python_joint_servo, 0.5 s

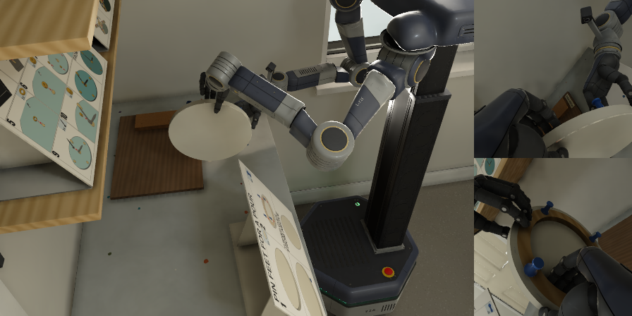R joints 21 -9 -32 99 79 -34 2, 455 49 206, 14 99 -8, 99 -14 3, 28, tips 14 25 124, 21 69 125, 4 67 125, -12 69 122, -28 87 110. L joints 34 77 -67 80 101 -75 -60, 534 57 306, 23 -12 -97, 13 99 -9, 26, tips 15 -25 124, 21 -66 126, 4 -67 125, -13 -67 121, -28 -71 109. Torso joints 650. Base. Camera 591 1105 1088, -7 -72 -69, -99 15 -5
right.servo_j([0.364, -0.156, -0.567, 1.729, 1.375, -0.591, 0.038])
right.gripper.move(0.028)
right.move_thumb(0.014, 0.025, 0.124)
right.move_index(0.021, 0.069, 0.125)
right.move_middle(0.004, 0.067, 0.125)
right.move_ring(-0.012, 0.069, 0.122)
right.move_little(-0.028, 0.087, 0.110)
left.servo_j([0.595, 1.347, -1.177, 1.397, 1.757, -1.304, -1.045])
left.gripper.move(0.026)
left.move_thumb(0.015, -0.025, 0.124)
left.move_index(0.021, -0.066, 0.126)
left.move_middle(0.004, -0.067, 0.125)
left.move_ring(-0.013, -0.067, 0.121)
left.move_little(-0.028, -0.071, 0.109)
torso.move(0.650)
base.move(0.000, 0.000, 0.000)

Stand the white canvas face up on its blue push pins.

right.servo_j([0.364, -0.156, -0.567, 1.728, 1.384, -0.590, 0.026])
right.gripper.move(0.014)
right.move_thumb(0.012, 0.063, 0.107)
right.move_index(0.021, 0.046, 0.117)
right.move_middle(0.004, 0.054, 0.119)
right.move_ring(-0.012, 0.062, 0.120)
left.servo_j([0.593, 1.334, -1.183, 1.395, 1.747, -1.296, -1.053])
left.gripper.move(0.000)
left.move_thumb(0.015, -0.034, 0.125)
left.move_index(0.021, -0.055, 0.126)
left.move_middle(0.004, -0.057, 0.125)
left.move_ring(-0.013, -0.057, 0.121)
left.move_little(-0.028, -0.060, 0.109)
